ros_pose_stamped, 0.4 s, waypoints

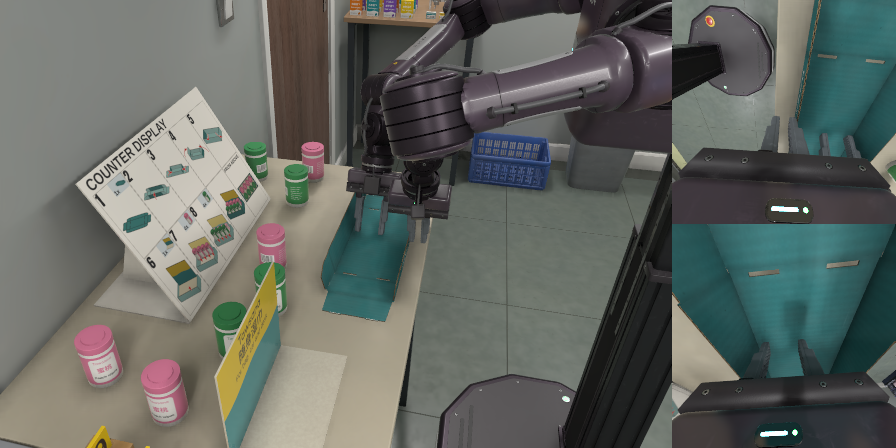R 463 -24 16, 1 39 -92, -100 3 0, 40. L 356 39 57, -2 -19 -98, 100 -2 -2, 12. Base. Camera 294 966 712, 20 -80 -57, -97 -24 0
right_pose: {position: {x: 0.4634, y: -0.0242, z: 0.0164}, orientation: {x: -0.684, y: 0.702, z: 0.137, w: 0.142}}
right_gripper: {position: 0.0396}
left_pose: {position: {x: 0.3561, y: 0.0393, z: 0.0575}, orientation: {x: 0.709, y: 0.698, z: -0.074, w: 0.059}}
left_gripper: {position: 0.0121}
base: {forward: 0.0000, left: 0.0000, turn_left: 0.000}

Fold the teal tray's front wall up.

right_pose: {position: {x: 0.4618, y: -0.0264, z: 0.0049}, orientation: {x: -0.687, y: 0.701, z: 0.135, w: 0.137}}
right_gripper: {position: 0.0398}
left_pose: {position: {x: 0.3934, y: 0.0418, z: 0.0415}, orientation: {x: 0.709, y: 0.697, z: -0.073, w: 0.074}}
left_gripper: {position: 0.0125}
